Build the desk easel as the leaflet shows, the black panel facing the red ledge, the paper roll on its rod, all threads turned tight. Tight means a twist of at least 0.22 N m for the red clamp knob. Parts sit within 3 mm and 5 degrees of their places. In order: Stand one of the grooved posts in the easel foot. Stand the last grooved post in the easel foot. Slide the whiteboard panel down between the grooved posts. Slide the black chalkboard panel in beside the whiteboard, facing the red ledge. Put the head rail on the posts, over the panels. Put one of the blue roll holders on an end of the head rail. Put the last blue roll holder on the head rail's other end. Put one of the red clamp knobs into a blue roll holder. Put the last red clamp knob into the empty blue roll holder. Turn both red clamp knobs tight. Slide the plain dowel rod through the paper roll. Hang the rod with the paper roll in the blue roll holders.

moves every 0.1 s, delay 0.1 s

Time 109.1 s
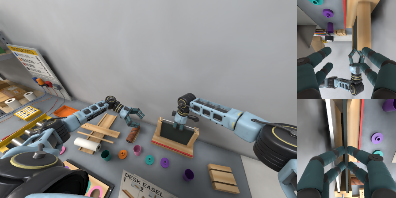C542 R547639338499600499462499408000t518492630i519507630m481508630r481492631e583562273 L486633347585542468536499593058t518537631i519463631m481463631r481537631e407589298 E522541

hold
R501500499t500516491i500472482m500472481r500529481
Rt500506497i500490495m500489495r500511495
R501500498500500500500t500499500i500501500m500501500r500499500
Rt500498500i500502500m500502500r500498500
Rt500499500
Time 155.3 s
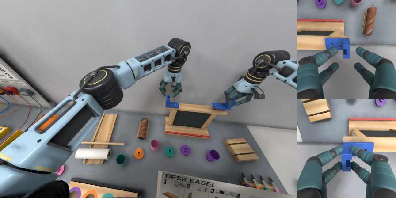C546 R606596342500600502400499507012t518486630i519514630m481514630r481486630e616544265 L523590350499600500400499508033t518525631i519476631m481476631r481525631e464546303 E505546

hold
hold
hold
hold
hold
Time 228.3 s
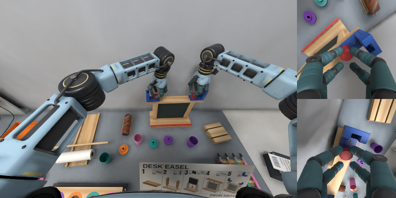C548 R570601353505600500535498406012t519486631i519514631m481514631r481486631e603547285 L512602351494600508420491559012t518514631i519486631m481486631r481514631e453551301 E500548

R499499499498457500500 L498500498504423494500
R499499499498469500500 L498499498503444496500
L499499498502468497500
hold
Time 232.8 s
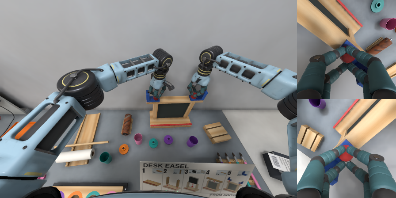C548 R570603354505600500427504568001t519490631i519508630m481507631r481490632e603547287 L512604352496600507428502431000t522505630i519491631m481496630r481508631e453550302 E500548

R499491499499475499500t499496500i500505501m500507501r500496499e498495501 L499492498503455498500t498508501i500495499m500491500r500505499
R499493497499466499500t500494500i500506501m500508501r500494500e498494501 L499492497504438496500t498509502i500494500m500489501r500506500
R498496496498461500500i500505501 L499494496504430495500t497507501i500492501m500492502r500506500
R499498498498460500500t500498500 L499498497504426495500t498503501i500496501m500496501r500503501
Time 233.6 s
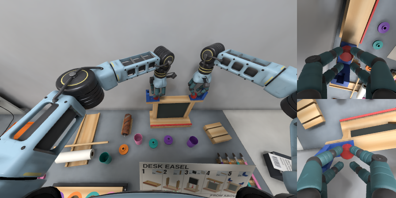C548 R570601353505600500401505509012t519486631i519514631m481514631r481486631e603546285 L512601351495600507538509408012t519515631i519486631m481486631r481514631e453548301 E500548

R499499498498459499500 L498499498504425494500
R499499498498459500500 L498499498504425494500
R499500499498458500500 L499500499504424494500
R499500499498459500500 L499500499504424494500
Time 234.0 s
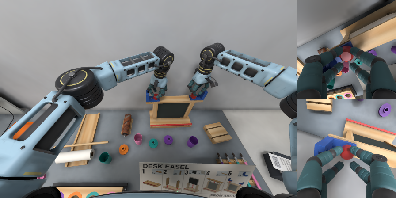C548 R570601353505600499407505464012t518486631i519514631m481514631r481486631e603546286 L512601351495600508594507466012t519514631i519486631m481486631r481514631e453548301 E500548

R499499499498459500500 L499500498504425494500
R499499499498459500500 L499499498504425494500
R499499499498459500500 L499499498504425494500
R499500499498458500500 L499499498504425494500
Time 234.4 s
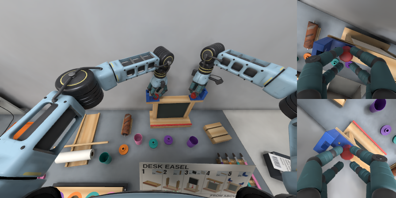C548 R570601353505600499432503427012t518486631i519514631m481514631r481486631e603546285 L512602351495600508588501547012t519514631i519486631m481486631r481514631e452548301 E500548

R499500498498458500500 L499500499504425495500
R499499498499459500500e499497501 L498500499504425495500
R499499498499459500500 L498500499504424494500
R499499499499459500500 L498499498504424494500
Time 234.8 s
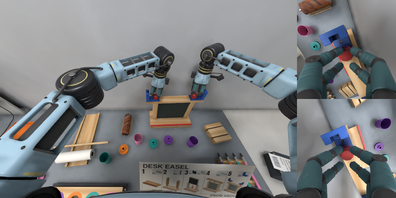C548 R570601353505600499472501404012t518486631i519514631m481514631r481486631e603547285 L512602351495600508525494597012t519514631i519486631m481486631r481514631e453548301 E500548

R499499499498459499500 L498499498504425494500e502504500
R499499499498459499500 L499500498504425494500
R499499499498459500500 L499500499504425494500
R499499499498459500500 L499500499504425494500
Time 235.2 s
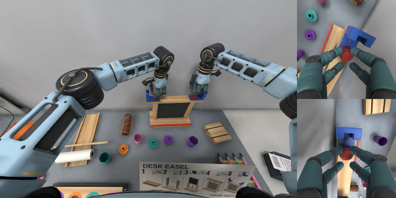C548 R570601353505600500511499401012t518486631i519514631m481514631r481486631e603546286 L512601351495600508454491588012t519514631i519486631m481486631r481514631e453549301 E500548

R499499498498459500500 L499499499504425494500
R499499498498459500500 L499499498504425494500
R498500498498461500500 L499499498504428494500
R499500499499471500500 L498499498503448496500
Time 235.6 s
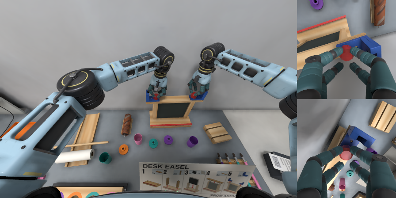C548 R570600353505600499554497416012t518486631i519514631m481514631r481486631e603546285 L512601351495600508404493525012t519514631i519486631m481486631r481514631e453549301 E500548

L498500499502470498500
R499499499
hold
hold
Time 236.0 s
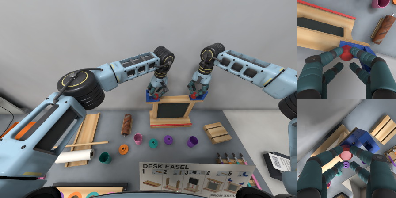C548 R570601353505600500577496436012t518486631i519514631m481514631r481486631e603547285 L512601351494600508405497470012t519514631i519486631m481486631r481514631e453549301 E500548

hold
R499505499t500504500i500495500m500496500r500505500 L498505499500500499500t500495500i500504500m500505500r500495500
R499511499500502500500 L498511499500504500500
R499511499501513500500t500505500i500495500m500496500 L498511499499523501500t500495500i500504500m500505500r500495500
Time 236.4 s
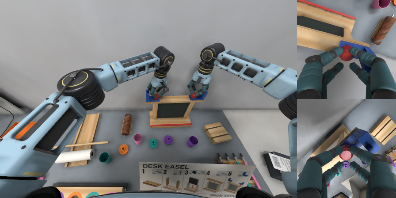C548 R570601353505600500577496436011t518486631i519513631m481514631r481487631e603547285 L512602351494600508405497469010t519513631i519487631m481487631r481514631e453550301 E500548

R499506499501525500500t500505500i500495500m500496500r500505500 L499507499497545503500t500495500i500504500m500505500r500495500
R500502498502534500500t500505500i500495500m500496500r500499500 L499504499496562505500t500495500i500504500m500501500r500495500
R500502499502539500500t500499500i500499500m500496500 L499504499496571506500i500505500m500499500r500494500
R500502500502541500500t500501499i500498499m500499500r500502499e498498502 L499504500496574506500i500506500r500499500
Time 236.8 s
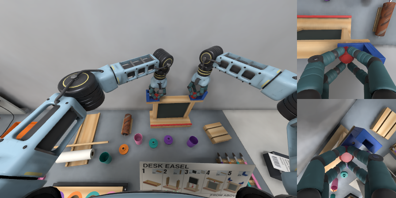C548 R570603354505600500562497422001t519491631i519509632m481509631r481491631e603548286 L512604352495600508400494506003t519508632i519489631m481491631r481509632e453551302 E500548

R500502500501542500500t500507497i500491496m500493497r500510497 L499504499496576506500t499496499i500507499r500500499
R500501500501542500500t500512495i500484492m500486493r500517493 L499505499496576506500t499494497i500508496m500507497r500491496
R500501499502542500500t500514494i500480489m500481490r500521490 L499504500496576506500t499489495i500515492m500514494r500483492
R500502499502541499500 L499504500496576506500t499485492i500520488m500519490r500477488
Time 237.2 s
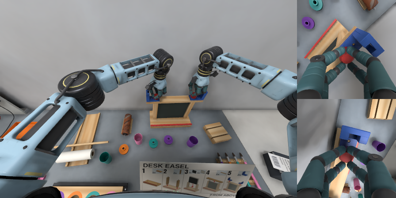C548 R570604354505600500528499404000t519492631i519508632m481509631r481490631e603548286 L512604352495600508429491570001t519507632i519490632m481491631r481510632e453550302 E500548

R499502499502541499500 L499504500496576507500i500519490m500519491
R499501500502542500500 L499504499496576507500
R499501500502542500500i500480489m500482490 L498504499496576507500t498487493
R500501500502542500500 L498504499496576507500
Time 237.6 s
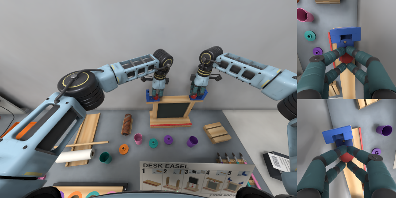C548 R570604354505600500477501403000t520495630i519508631m481508631r481490631e603548286 L512604352495600508515493599000t521506631i519491631m481493630r481508631e453550302 E500548

R500501500502542500500 L498504500496576507500
R499501500502542500500 L498504500496576507500
R499501500502542500500 L498504500496576507500
R499501499502542500500e498497502 L499504500497576507500
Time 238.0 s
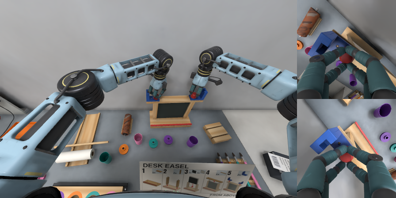C548 R570604354505600500441503419000t520495630i519508631m481508631r481490632e603548286 L512604352496600508577499564000t521505631i519491632m481494629r481508631e453550302 E500548

R500501499502542500500 L499504500497576506500
R500501500502542500500 L499504500497576506500
R500501500502542500500 L499504500497576506500
R500501500502542500500 L499504500497576507500
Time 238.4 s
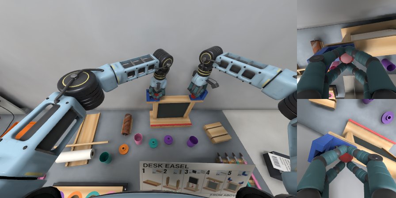C548 R570603354505600500409505459000t520495630i519507631m481507631r481490632e603547286 L512604352495600507597506477000t521504630i519490632m481493630r481507631e453550302 E500548

R499501500502542500500 L499504499496576507500
R499501500503541500500 L498504499496576507500
R499501500503541500500 L498504499495576507500
R499501499503542500500 L498504499495576507500
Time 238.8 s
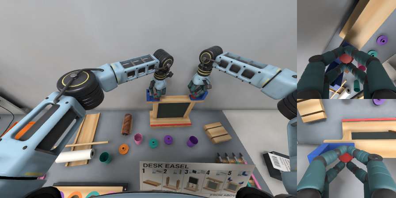C548 R570603354505600499400505504000t520495630i519507631m481507630r481489632e602547287 L512604352495600508548510413000t522503629i519489632m481493631r481507631e453549302 E500548

R500501499503542500500 L499504499495576507500
R500501500503542499500 L499504499496576507500
R500501500503540499500 L499504499496573507500
R500501500502529499500 L499504499497553506500
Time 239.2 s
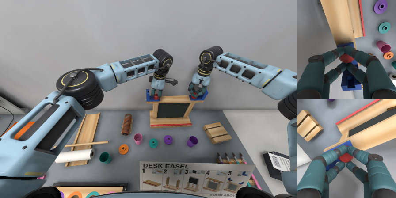C548 R570603353505600499410505542000t521495630i519507630m481507630r481489632e603547286 L512604352496600508477507403000t522503629i519490631m481494630r481506631e453549302 E500548

L498504499498531504500
hold
hold
R499501499501501499500
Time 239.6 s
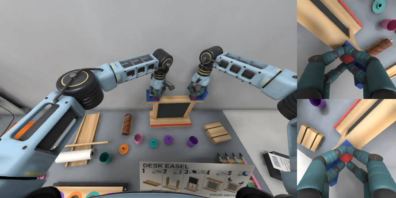C548 R570603354505600499427504568000t521495630i519507630m481507630r481489632e603547286 L512604352496600507429503430000t522503629i519490631m481494630r481507631e453549302 E500548

hold
hold
R500501500
R500500500t499509495 L499503499t497491496r500480490
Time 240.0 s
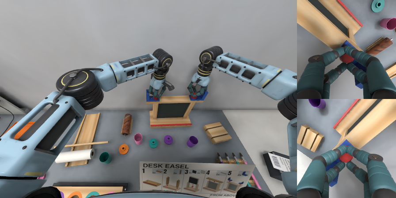C548 R570603354505600499427504568000t521495630i519507630m481507630r481489632e603547286 L512604352496600507428502431000t522503629i519490631m481495630r481507631e453549302 E500548

R500496500t499505497i500487494m500489494r500516492 L499499499t497495498i500515494m500510494r500486493
R499492500500497499500t499497499i500498498m500499498r500505496 L499495499501497501500t498504501i500504498m500500499r500498498
R499490499500484499500t499492501i500506500m500506500r500498498 L499493498502478500500t498510502i500497500m500492501r500506500
R498489498499468499500t499491502i500508501m500508501r500497499e498494501 L499492497503455498500t497512502i500495501m500491501r500507500
R498492497498456499500t498493502i500507501r500495500e497495502 L498493496504438496500t497511501i500494501r500506499
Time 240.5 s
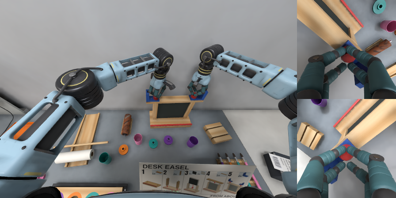C548 R570602353505600499422504562003t520490630i519509630m481509630r481490630e602547285 L512603351495600507437503423002t522508630i519490630m481491630r481512632e452548301 E500548

R499496497498450500500t499497501i500504501r500497501 L498494496504430495500t497508501i500497501
R499498498498448500500i500501500m500501500 L498496497504427495500t496505500i500499500m500499500
R499499498498448500500 L499497498504426494500t496502500
R499500498497448500500 L500498498504426494500t495499499i500502499m500502499r500497498
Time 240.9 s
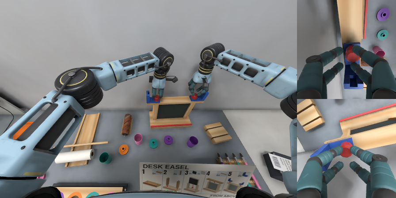C548 R570601353505600500401505512012t519486631i519514631m481514631r481486631e603546285 L512602351495600508507508401017t522520632i519486631m481486631r481516631e453548301 E500548

R499499498497448500500 L500498498504426494500t497491498i500509497m500509497r500491497
R499500499497447500500 L500499498504425494500t498486495i500516493m500516493r500487495
R500500499498447500500 L500499498504425494500t500484494i500518491m500518491r500487494
R499500499498447499500 L499500499504425494500t500501501i500493502m500493502r500508503
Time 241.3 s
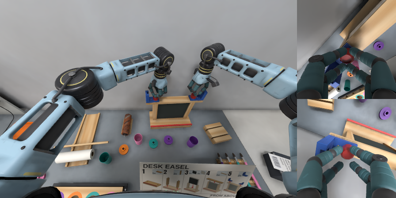C548 R570601353505600499407504463012t519486631i519514631m481514631r481486631e603546285 L512602351495600508571509430003t518513630i519493629m481493629r481506628e453548301 E500548

R499499499498447499500 L498500499504426494500t500505503m500492503
R498499499497447499500 L498500499504426494500i500490504
R498499499497447500500e497497502 L498500498504426494500
R499499499497448500500 L498499498504425494500
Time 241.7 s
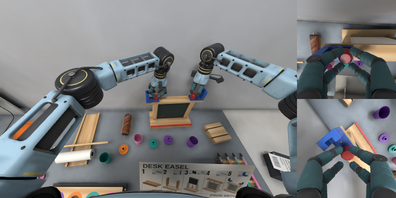C548 R570601353506600499450502414012t519486631i519514631m481514631r481486631e603547286 L512602351495600508599504515010t518514631i519488630m481487631r481513631e453548301 E500548

R499499499498448500500 L499499498504425494500
R499499498498447500500 L499499498504425494500
R499499498498447500500 L499500499504426494500
R499499498497447500500 L499500499504426494500
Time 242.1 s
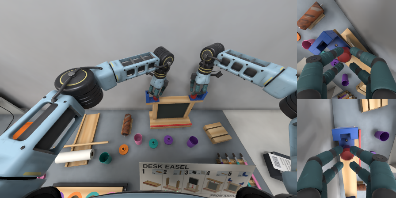C548 R570601353505600500505499400012t519486631i519514631m481514631r481486631e603546285 L512602351495600508556496583011t518514631i519487631m481487631r481514631e452548301 E500548

R499500499497447500500 L499500499503426494500
R499500499497447500500 L498499498503425494500
R499499499498450500500 L498499498503429494500e503506501
R499499499499464500500 L498499498503448496500
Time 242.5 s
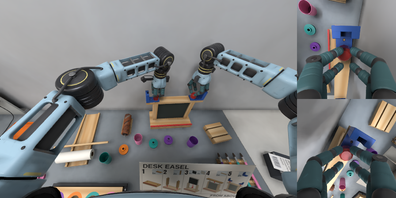C548 R570601353505600499560496420012t519486631i519514631m481514631r481486631e603547286 L512602351495600508478491597011t518514631i519487631m481487631r481514631e453548301 E500548

hold
R499499498500491500500
hold
L499500499500499500500
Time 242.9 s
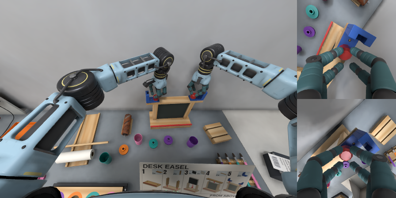C548 R570601353505600500577496437012t519486631i519514631m481514631r481486631e603547285 L512602351495600508446491583011t518514631i519487631m481487631r481514631e453550301 E500548

R499499499
hold
R499500499t500506500i500496500m500496500r500506500 Lt500495500i500505500m500505500r500496500
R499506499 L498505499
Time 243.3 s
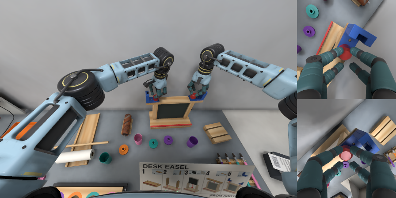C548 R570601353505600500578496437012t519486631i519514631m481514631r481486631e603547285 L512603351495600508445491583011t518514631i519487631m481487631r481514631e453550301 E500548

R500511499500503500500t500506500i500496501r500506500 L498511499500504500500t500495500i500500501m500505500r500496500
R500510499501518500500t500506500i500496501m500496501r500506500 L498511500499524502500t500495500i500498500m500505500r500496500
R499506499502534500500i500495500m500496500r500505500 L498508500498547503500t500497500m500505500r500496500
R500505499502547500500i500494499m500495500 L499506500497565505500t500501500m500499500r500496500
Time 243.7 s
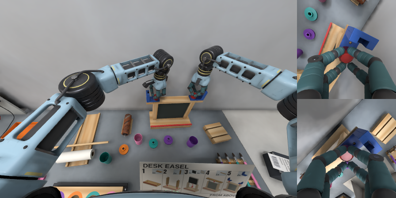C548 R570603354505600500575496434000t519493631i519510632m481510631r481494631e603548286 L512604351495600508451491587004t519509631i519489631m481492631r481510631e453551302 E500548

R501505500502553500500t500503499i500495498m500496498r500503499 L499506501496574506500r500495500
R501505500502555500500t500509496i500487494m500488495r500510495 L499505502496578507500t499494497i500507497m500507497r500494497
R501505500502556500500t500513494i500480490m500482491r500517491 L499504502496579507500t499489495i500515494m500514494r500488493
R501505499502557500500t500514493i500478489m500480490r500519490 L499504501496580507500t499486494i500520491m500519491r500483490
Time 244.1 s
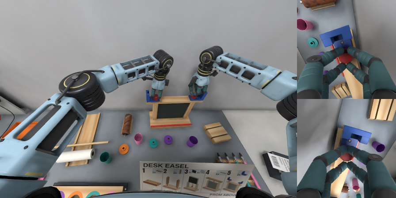C548 R570603354505600501523499403000t519495631i519508632m481507631r481495631e603549287 L512605352495600508533494594004t520508631i519488630m481493630r481506631e453551302 E500548

R501505499502556500500i500479489e499500501 L499504501496578506500
R500505499501549500500e499498500 L498504501496568505500
R500505500501541500500r500520489 L498504502497557505500
R500505500501535500500 L499504502498549504500
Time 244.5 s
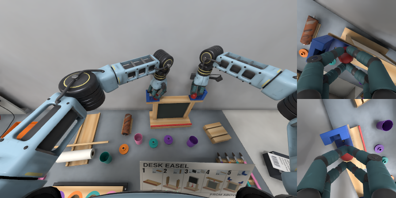C548 R570603354505600501466502406000t519496631i519507631m481506631r481495631e603548287 L512604352495600507591502541002t521507630i519488631m481494630r481505630e454550303 E500548

R500505500501532500500 L499504502498545504500
R500505499501531500500 L499504502498543503500
R500505499500530500500 L499504502498543503500
R500505499500530500500 L499504502498543503500
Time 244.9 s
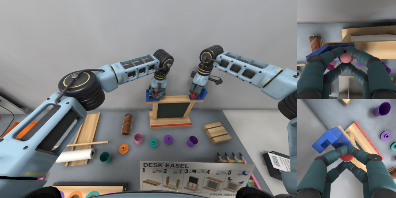C548 R570602354505600501436504423000t519496631i519507631m481506631r481495631e603547287 L512604352495600507600506492002t521506630i519488631m481494630r481505629e454550303 E500548

R500505499501530500500 L499504502498543504500
R500505499501530500500 L499504502498543504500
R500505499501530500500 L500504502498542504500
R500505499501530500500 L500504502498542503500
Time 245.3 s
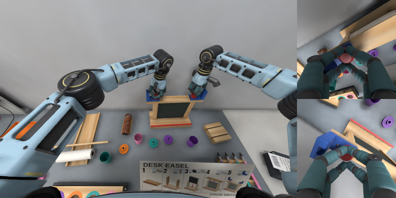C548 R570602354505600500417505445000t519496631i519506631m481506631r481495631e603547287 L512604352495600508588508453001t521506630i519488631m481494630r481505629e453550303 E500548

R500505499501530500500 L500504502498542503500
R500505499501530500500 L500504502498543504500
R500505499501530500500 L500504502497543504500
R500505499501530500500 L500504501497543504500
